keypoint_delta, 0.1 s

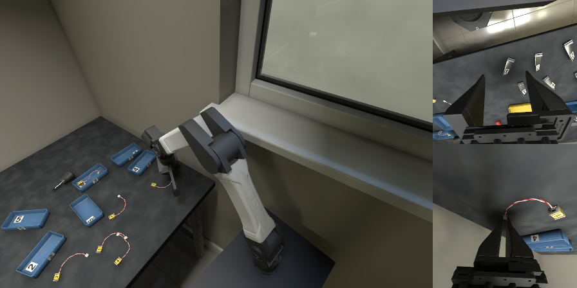R -183 696 544, -14 87 48, -96 1 -28, 7. L -459 581 -93, -1 100 2, -70 1 -72, 75. Camera 1510, 0 70 72, 100 0 0

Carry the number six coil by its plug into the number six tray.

R500499500496500499505500501 L500500500500500500500500500
